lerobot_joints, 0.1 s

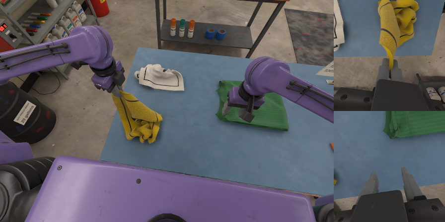R joints 76 62 103 128 -56 -117 104, 397 -201 1040, 0 0 -100, 0 -100 0, 50. L joints 108 70 78 130 -47 -109 -7, 389 233 1084, 1 0 -100, -98 21 -1, 7. Torso joints 839. Base. Head 9 63. Camera 112 10 1535, 45 7 -89, 15 -99 0
{"right_j1.pos": 76.2, "right_j2.pos": 62.3, "right_j3.pos": 103.4, "right_j4.pos": 127.9, "right_j5.pos": -55.5, "right_j6.pos": -116.5, "right_j7.pos": 103.8, "right_grip.pos": 53, "left_j1.pos": 108.1, "left_j2.pos": 69.5, "left_j3.pos": 78.2, "left_j4.pos": 129.9, "left_j5.pos": -47.0, "left_j6.pos": -109.1, "left_j7.pos": -7.2, "left_grip.pos": 7, "t1.pos": 839.0, "forward.pos": 0.0, "left.pos": 0.0, "turn_left.pos": 0.0, "pan.pos": 8.5, "tilt.pos": 62.9}

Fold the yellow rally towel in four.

{"right_j1.pos": 76.1, "right_j2.pos": 62.3, "right_j3.pos": 103.4, "right_j4.pos": 127.9, "right_j5.pos": -55.7, "right_j6.pos": -116.4, "right_j7.pos": 103.7, "right_grip.pos": 53, "left_j1.pos": 113.3, "left_j2.pos": 64.0, "left_j3.pos": 80.6, "left_j4.pos": 126.5, "left_j5.pos": -37.2, "left_j6.pos": -114.1, "left_j7.pos": 0.8, "left_grip.pos": 6, "t1.pos": 839.5, "forward.pos": 0.0, "left.pos": 0.0, "turn_left.pos": 0.0, "pan.pos": 8.5, "tilt.pos": 62.8}
